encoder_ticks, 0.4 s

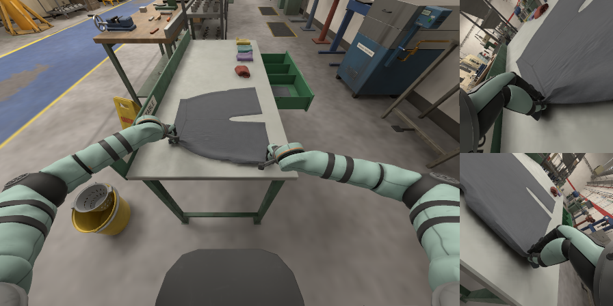R joints 53 54 -63 115 49 -87 103, 503 -161 233, 8 0 -100, 100 0 8, 0, tips 12 33 105, 18 41 105, 4 41 105. L joints 53 51 -51 84 54 -64 66, 624 254 227, 8 0 -100, -100 0 -8, 0, tips 13 -30 105, 18 -41 105, 3 -42 105. Torso joints 246. Base. Head 0 45. Camera 138 0 749, 61 0 -79, 0 -100 0
2657,2657,1330,3358,2608,1055,3217,0,12,33,105,18,41,105,4,41,105,2651,2625,1473,3007,2665,1319,2804,0,13,-30,105,18,-41,105,3,-42,105,246,0,0,2048,2047,2560

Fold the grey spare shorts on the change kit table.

2644,2688,1346,3453,2618,984,3272,0,19,72,80,14,15,88,4,29,97,2616,2669,1490,3113,2645,1280,2865,0,19,-71,80,14,-14,88,4,-28,97,246,0,0,2048,2047,2560
